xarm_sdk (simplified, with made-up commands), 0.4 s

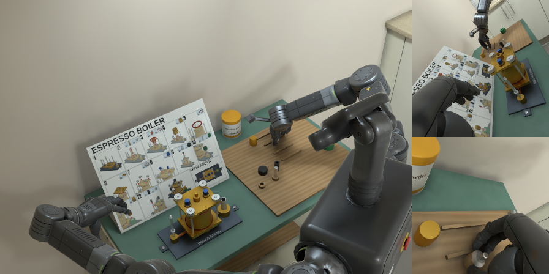R 467 -519 32, 0 0 -100, 42 -91 -1, 19, tips 17 31 123, 24 69 125, 6 63 125, -10 40 63, -21 39 57. L 597 193 209, -4 -28 -96, 10 95 -28, 96, tips 15 12 123, 21 -106 124, 4 -106 125, -13 -107 122, -28 -104 102. Base. Camera -147 727 1281, 45 -60 -66, -83 -56 -6
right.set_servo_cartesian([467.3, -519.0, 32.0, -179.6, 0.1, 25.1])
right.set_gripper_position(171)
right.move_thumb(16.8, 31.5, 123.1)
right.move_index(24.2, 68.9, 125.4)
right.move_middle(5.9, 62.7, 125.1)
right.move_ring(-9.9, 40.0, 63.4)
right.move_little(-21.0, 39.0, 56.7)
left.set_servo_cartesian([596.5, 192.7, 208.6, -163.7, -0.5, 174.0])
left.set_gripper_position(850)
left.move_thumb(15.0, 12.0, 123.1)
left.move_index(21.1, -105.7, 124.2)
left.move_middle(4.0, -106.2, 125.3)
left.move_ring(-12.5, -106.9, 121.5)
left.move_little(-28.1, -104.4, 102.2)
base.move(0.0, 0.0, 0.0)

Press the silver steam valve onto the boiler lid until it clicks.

right.set_servo_cartesian([466.8, -517.3, 54.1, -179.6, 0.2, 25.1])
right.set_gripper_position(18)
right.move_thumb(14.6, 36.9, 122.4)
right.move_index(23.7, 63.1, 124.3)
right.move_middle(6.1, 55.9, 123.1)
right.move_ring(-9.8, 40.0, 58.4)
right.move_little(-20.7, 39.9, 52.8)
left.set_servo_cartesian([596.1, 193.3, 208.7, -163.7, -0.5, 174.0])
